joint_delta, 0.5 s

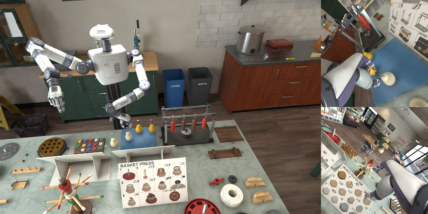R joints 11 131 -14 121 86 -26 50, 499 -418 532, 26 -2 -97, 96 -8 26, 78, tips 15 0 125, 24 93 126, 7 93 126, -10 40 66, -21 39 60. L joints 66 -4 -101 79 -127 112 -24, 455 -36 154, 0 0 -100, -35 -94 0, 17, tips 15 -25 124, 16 -69 125, 6 -43 75, -10 -40 66, -21 -39 60. Torso joints 888. Base. Camera 1631 -268 1274, -71 33 -62, 44 90 -3

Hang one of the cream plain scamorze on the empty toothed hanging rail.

R499500499501497501502501t500500500i500500500r500500500l500500500 L494499494492494492499488t500489500i500511500m500500500r500500500l500500500 B500500500
